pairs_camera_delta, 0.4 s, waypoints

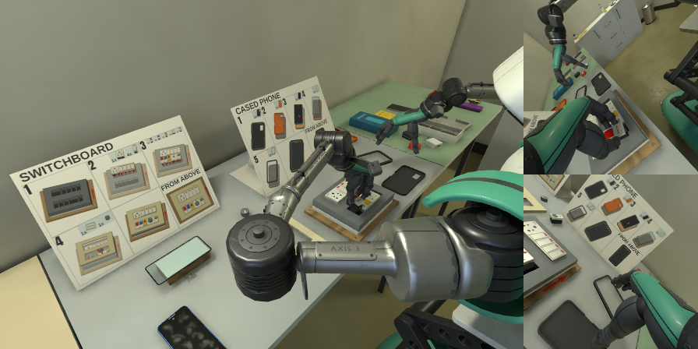R 441 -94 999, 2 82 57, -83 -31 47, 96, tips 15 -12 123, 21 106 124, 4 106 125, -13 107 122, -28 104 102. L 252 60 814, 3 82 56, -80 36 -48, 17, tips 14 -29 124, 24 -60 126, 6 -62 125, -10 -42 56, -22 -41 51. Camera 633, -2 -82 -58

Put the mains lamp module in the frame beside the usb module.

R: position x=+0 y=+1 z=+1 thumb thumb_x=+0 thumb_y=+0 thumb_z=+0 index index_x=+0 index_y=+0 index_z=+0 middle middle_x=+0 middle_y=+0 middle_z=+0 ring ring_x=+0 ring_y=+0 ring_z=+0 little little_x=+0 little_y=+0 little_z=+0 | L: position x=+9 y=-2 z=+16 rotation rx=+0.0 ry=-9.0 rz=-6.2 grip=-15 thumb thumb_x=+3 thumb_y=-22 thumb_z=-7 index index_x=-2 index_y=+12 index_z=-5 middle middle_x=+0 middle_y=+9 middle_z=-4 ring ring_x=+0 ring_y=+0 ring_z=+0 little little_x=+0 little_y=+0 little_z=+0
